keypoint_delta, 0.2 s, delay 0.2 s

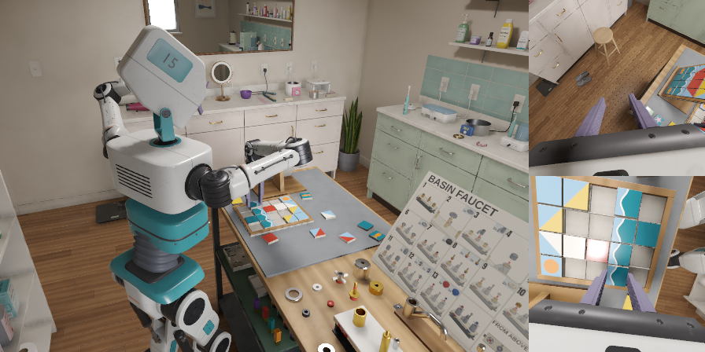R -37 809 1356, 0 100 0, -92 0 -39, 46. L -320 479 1630, 18 87 46, 93 0 -36, 55. Base. Camera 850, 0 45 89, 100 -1 0

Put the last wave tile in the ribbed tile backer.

R500506500491500496509500504 L500500500500500500500500500 B500500500
